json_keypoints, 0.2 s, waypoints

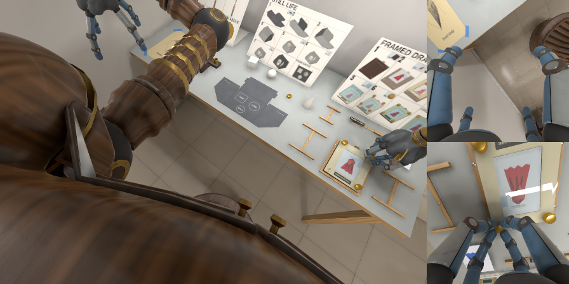R 636 -469 40, 1 0 -100, 93 36 0, 17, tips 0 -17 179, 19 0 178, 0 20 178, -18 1 179. L 501 639 318, 0 0 -100, 0 -100 0, 195, tips 0 110 179, 110 0 179, 0 -110 179, -110 0 179. Base. Camera 92 27 744, 38 20 -90, 45 -89 0
{"right": {"points": [635.7, -469.0, 160.1, 618.9, -476.0, 40.0, 653.8, -462.5, 40.2], "thumb": [0.0, -16.7, 178.5], "index": [18.9, 0.0, 178.2], "middle": [0.2, 20.3, 178.4], "ring": [-18.2, 0.6, 179.0]}, "left": {"points": [501.2, 639.2, 437.5, 501.0, 531.5, 317.5, 501.1, 746.9, 317.5], "thumb": [0.0, 109.7, 178.9], "index": [109.7, 0.0, 178.9], "middle": [0.0, -109.8, 178.8], "ring": [-109.8, 0.0, 178.8]}, "base": [0.0, 0.0, 0.000]}

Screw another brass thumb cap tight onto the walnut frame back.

{"right": {"points": [635.3, -468.2, 159.0, 624.5, -468.1, 39.0, 646.8, -469.2, 39.0], "thumb": [0.0, -5.9, 172.5], "index": [2.3, -0.4, 169.3], "middle": [-0.9, 2.3, 168.4], "ring": [-0.3, -0.5, 169.0]}, "left": {"points": [501.3, 639.0, 437.5, 501.1, 531.2, 317.6, 501.3, 746.6, 317.5]}}
